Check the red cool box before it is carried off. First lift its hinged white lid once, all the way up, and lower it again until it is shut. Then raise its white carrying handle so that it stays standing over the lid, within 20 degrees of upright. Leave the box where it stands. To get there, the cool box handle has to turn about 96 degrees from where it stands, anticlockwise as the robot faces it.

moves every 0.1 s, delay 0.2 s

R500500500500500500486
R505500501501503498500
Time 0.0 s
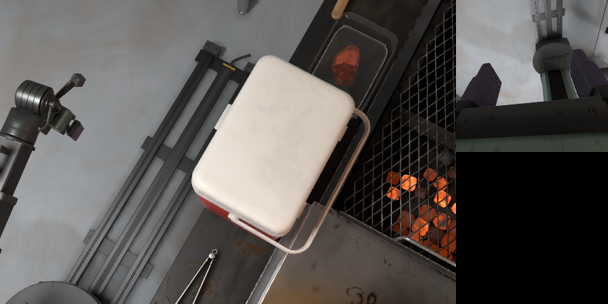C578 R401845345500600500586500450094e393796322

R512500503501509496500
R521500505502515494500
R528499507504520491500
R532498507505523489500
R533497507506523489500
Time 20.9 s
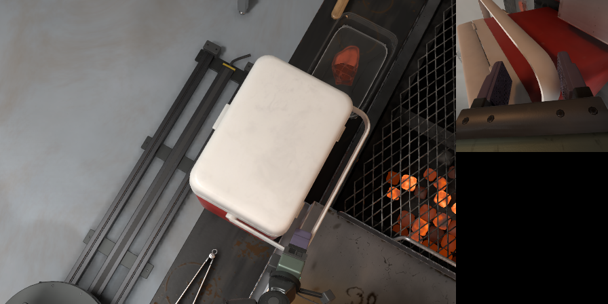C578 R547840274541544580494589455062e501819231

R497476496507506483500
R495474498506504481500
R494473500505504480500
R493473502504503480500
R490474504503502480500
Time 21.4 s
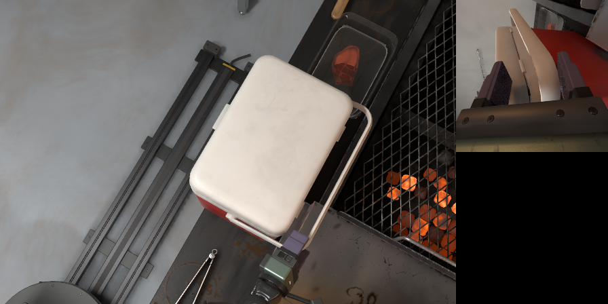C578 R545828272559518579520591465062e490819230

R487474506503502479500
R484474507503501479500
R483474508503500479500
R482475509502499479500
R480478510500499479500
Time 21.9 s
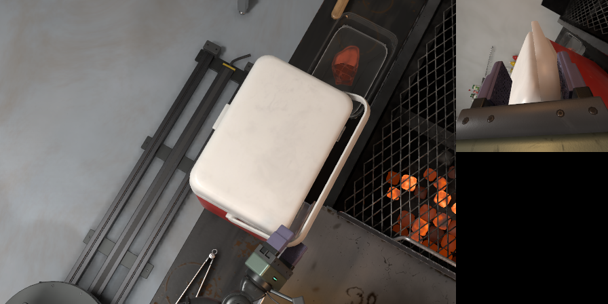C578 R538814275564489576552579468062e482819234

R478483510497499479500
R476487511495499479500
R473489513495497480500
R470490514495496481500
R470493514494497481500
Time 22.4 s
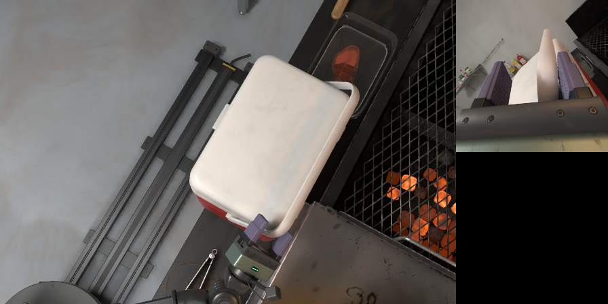C578 R527804281554470579579551466062e475819237

R472497514492500482500
R475500513492503485500
R478502513492504488500
R483503511493504490500
R486503509494504493500
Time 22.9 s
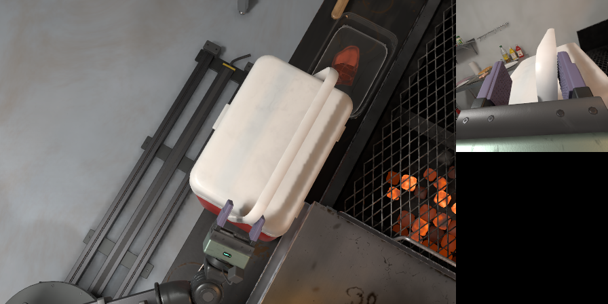C578 R511802288543465583590517461062e465819241

R490503507496504495500
R492502506497504496500
R494501504497504497500
R495501503498503497500
hold
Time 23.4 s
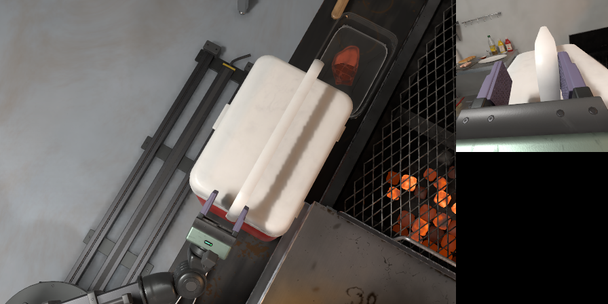C578 R505804293546468583588503452062e458819245

hold
hold
R501500498500500500532
R501500495
R499500491
R497500488
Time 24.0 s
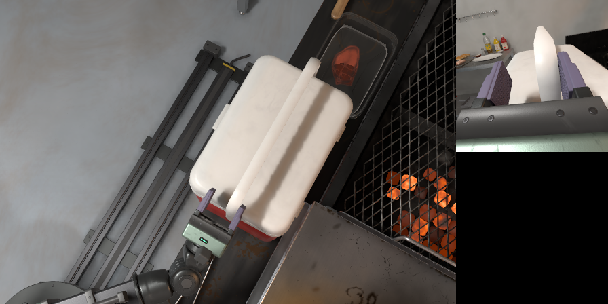C578 R504804293547468582587500451062e458819244

R494499484
R490500480
R484507479497499502500
R480514482493499505500
R482521489489499507500
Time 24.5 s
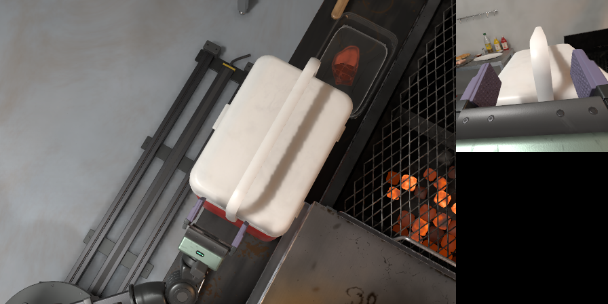C578 R500804284547469583587500451094e452819236

R487526496486499507500
R492527498486500507500
R494526498486501507500
R496522498489501506500
R498516498492501505500
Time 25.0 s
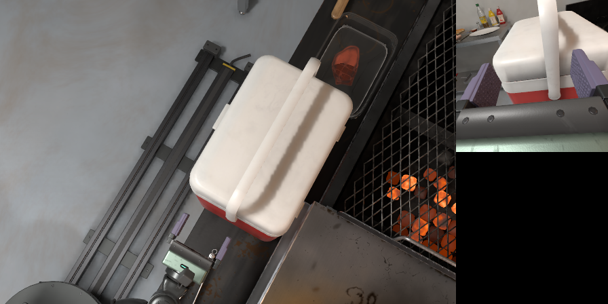C578 R493816279548494587587500451094e444819231

R499509499
R500503500498500501500
R500501500
hold
hold
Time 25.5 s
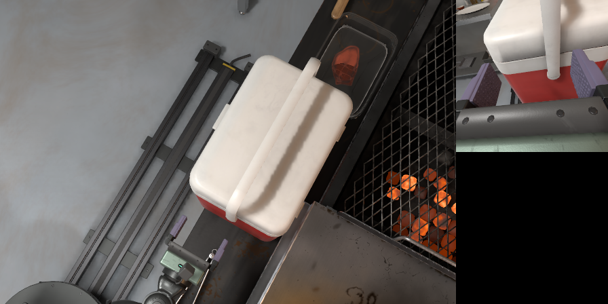C578 R492822279549506587587501450094e443819231

hold
hold
hold
hold
hold
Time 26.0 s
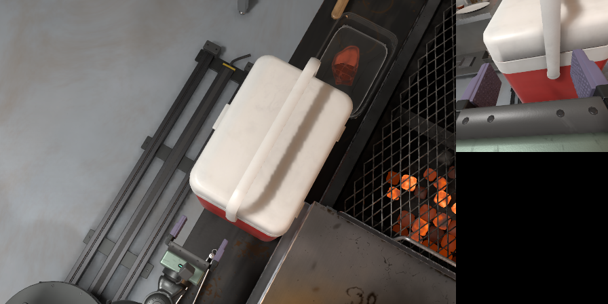C578 R492822279549506587587501451094e443819231

hold
hold
hold
hold
hold
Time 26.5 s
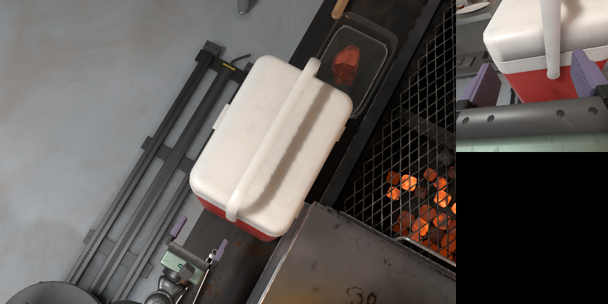C578 R492822279549506587587501451094e443819231

done
